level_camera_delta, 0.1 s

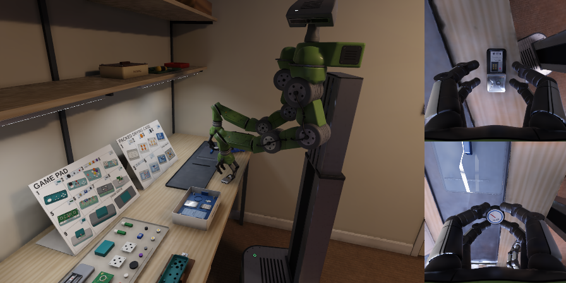R 48 616 1520, 0 100 0, 98 0 -20, 16, tips 19 -15 145, 18 16 145, -18 17 145, -18 -17 145. L 115 678 1302, 18 94 29, 85 0 -53, 57, tips 18 37 146, 18 -36 146, -18 -37 147, -18 36 146. Base. Camera 730, 1 35 94, 100 -3 0

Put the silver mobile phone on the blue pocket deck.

R499500498500500500499t500500500i500500500m500500500r500500500 L499501499500500500501t500500500i500500500m500499500r500500500 B500500500
